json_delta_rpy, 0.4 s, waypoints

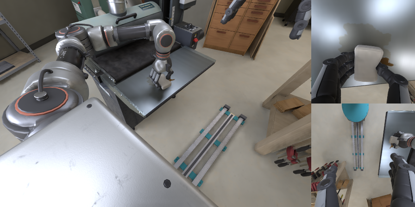R 522 85 340, 0 0 -100, 0 100 0, 126, tips 0 -75 145, 23 74 147, 0 74 147, -23 74 147. L 500 357 -2, -1 0 -100, 95 -31 -1, 42, tips 0 36 145, 23 -23 147, 0 -23 147, -23 -23 147. Base. Camera 105 49 460, 45 40 -80, 66 -75 0

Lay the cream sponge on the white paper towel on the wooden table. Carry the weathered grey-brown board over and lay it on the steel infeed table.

{"right": {"position": {"x": 0.5, "y": 0.0, "z": -0.2}, "rotation": {"roll": 0.1, "pitch": 0.0, "yaw": 0.0}}, "left": {"position": {"x": 77.2, "y": -25.1, "z": -1.0}, "rotation": {"roll": 0.0, "pitch": -0.4, "yaw": 0.0}, "grip": 0.21, "thumb": {"thumb_x": 0.0, "thumb_y": -4.4, "thumb_z": -0.4}, "index": {"index_x": 0.0, "index_y": 2.2, "index_z": -0.6}, "middle": {"middle_x": 0.0, "middle_y": 2.2, "middle_z": -0.6}, "ring": {"ring_x": 0.0, "ring_y": 2.1, "ring_z": -0.3}}, "base": {"forward": 0.7, "left": 0.0, "turn_left": 0.0}}
